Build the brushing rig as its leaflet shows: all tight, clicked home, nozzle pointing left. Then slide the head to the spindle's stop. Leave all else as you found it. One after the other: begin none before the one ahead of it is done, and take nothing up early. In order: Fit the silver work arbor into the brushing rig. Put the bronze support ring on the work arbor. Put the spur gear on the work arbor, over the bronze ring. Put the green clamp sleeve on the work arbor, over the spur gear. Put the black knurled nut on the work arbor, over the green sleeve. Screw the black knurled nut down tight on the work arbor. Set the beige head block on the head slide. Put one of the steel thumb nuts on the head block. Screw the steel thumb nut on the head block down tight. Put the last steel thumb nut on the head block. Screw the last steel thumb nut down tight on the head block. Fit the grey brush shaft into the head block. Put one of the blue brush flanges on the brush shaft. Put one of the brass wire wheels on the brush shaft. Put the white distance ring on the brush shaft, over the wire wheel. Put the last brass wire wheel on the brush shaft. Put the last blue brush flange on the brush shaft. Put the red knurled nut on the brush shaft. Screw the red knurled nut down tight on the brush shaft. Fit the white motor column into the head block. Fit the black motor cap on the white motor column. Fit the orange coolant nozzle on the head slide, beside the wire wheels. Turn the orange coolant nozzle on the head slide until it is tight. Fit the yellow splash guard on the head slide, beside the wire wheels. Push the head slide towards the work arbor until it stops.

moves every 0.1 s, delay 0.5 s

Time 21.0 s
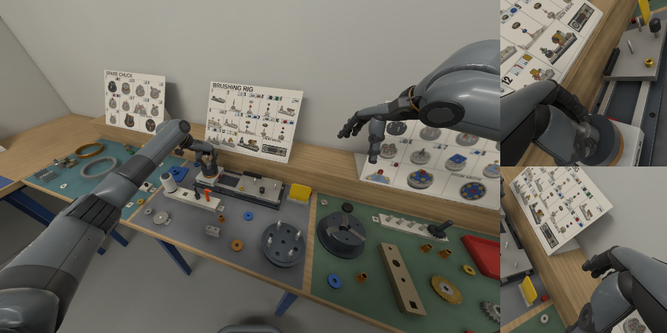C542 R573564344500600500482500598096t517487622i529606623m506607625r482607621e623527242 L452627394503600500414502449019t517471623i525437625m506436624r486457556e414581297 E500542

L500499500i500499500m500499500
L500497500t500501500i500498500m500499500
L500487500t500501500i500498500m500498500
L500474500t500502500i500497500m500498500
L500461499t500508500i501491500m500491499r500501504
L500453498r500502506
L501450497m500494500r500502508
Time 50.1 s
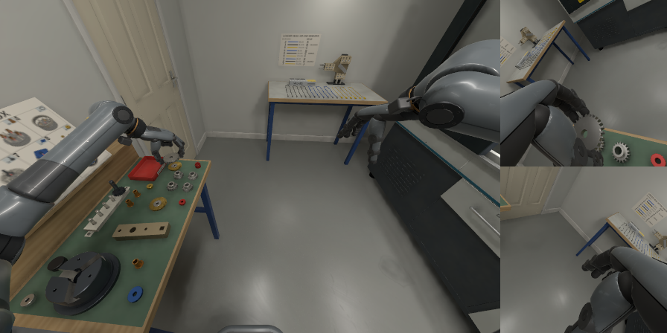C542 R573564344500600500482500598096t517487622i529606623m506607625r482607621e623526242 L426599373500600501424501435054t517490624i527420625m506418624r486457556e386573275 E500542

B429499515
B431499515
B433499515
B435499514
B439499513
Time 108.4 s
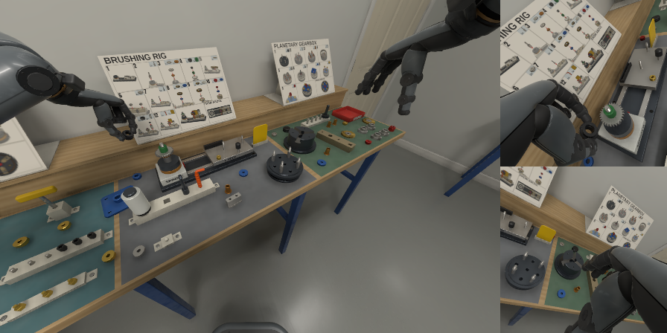C542 R573533344500600501482499598096t517487622i529606623m506607625r482607621e622525252 L412562355508600497490498400011t517472623i525434625m506455563r486458557e374545252 E500542

L504498501500501500500
hold
hold
L508495501501501502500
L518493503502504504500
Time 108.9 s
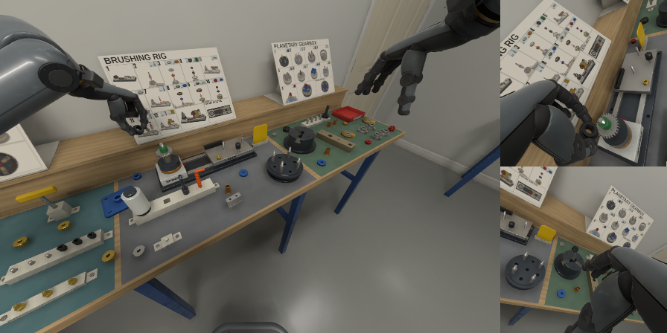C542 R573533344500600501482499598096t517487622i529606623m506607625r482607621e622525252 L420559357500600500483500401011t517472623i525434625m506455563r486458557e376547259 E500542

L531502505504509507500
L541516507505513511500
L546523507506515512500
L547524506507514511500
L547524504507513509500
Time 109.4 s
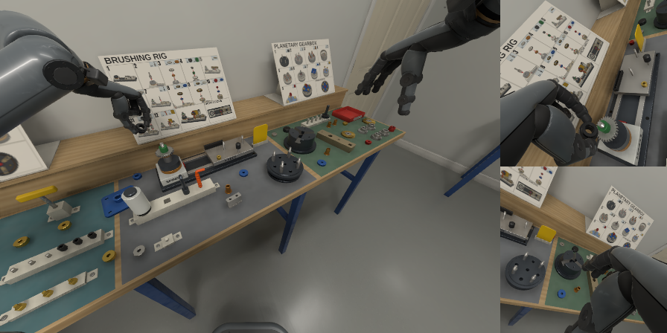C542 R573533344500600501482499598096t517487622i529606623m506607625r482607621e622525252 L421558357499600500482500402011t517472623i525434625m506455563r486458557e377547262 E500542

L546524502507513509500
L546524501508513509500
L546524500508513508500
L546525497508513507500
L545525495509513507500
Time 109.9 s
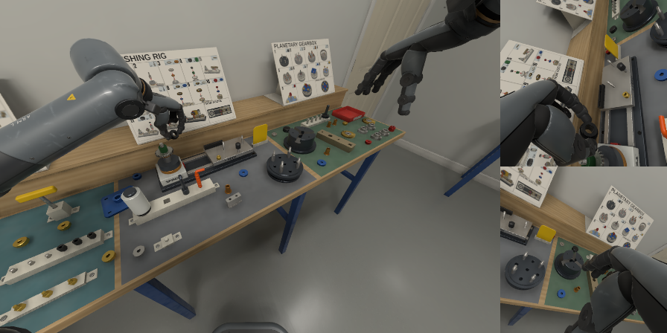C542 R573533344500600501482499598096t517487622i529606623m506607625r482607621e622525252 L444566361481597513458504409011t517472623i525434625m506455563r486458557e382554274 E500542

L545525492510513507500
L544525490510513507500
L543525488510513506500
L542526487510514505500
L542528485511514505500e516518507
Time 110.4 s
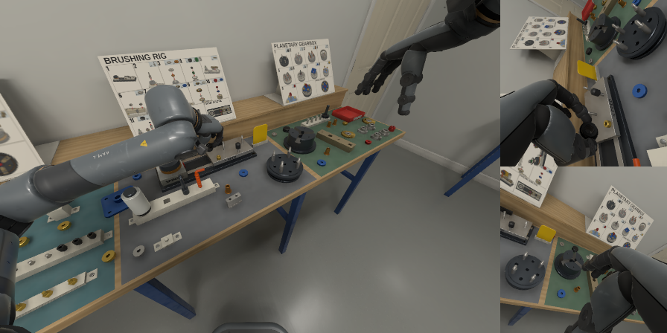C542 R573533344500600501482499598096t517487622i529606623m506607625r482607621e622525252 L469579362471590532437508423011t517472623i525434625m506455563r486458557e390562285 E500542

L539529484512514505500e515518505
L533533486510512504500e513521501
L525538489508510503500e511523497
L515535494e506519495
L506528497
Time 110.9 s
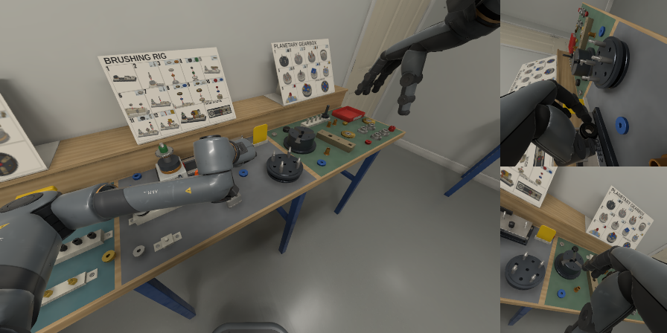C542 R573533344500600501482499598096t517487622i529606623m506607625r482607621e622525252 L493593357472578555419511443011t517472623i525434625m506455563r486458557e400572292 E500542

L501515499
hold
hold
hold
hold
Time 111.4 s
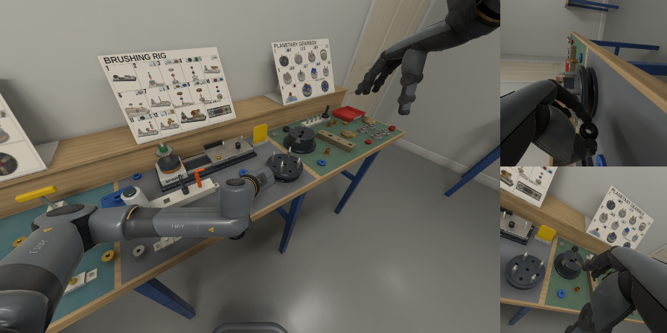C542 R573533344500600501482499598096t517487622i529606623m506607625r482607621e622525252 L507610351478568570410513459011t517472623i525434625m506455563r486458557e407583293 E500542

L500503500
L500506500
L500507500
L501506500
L501504500
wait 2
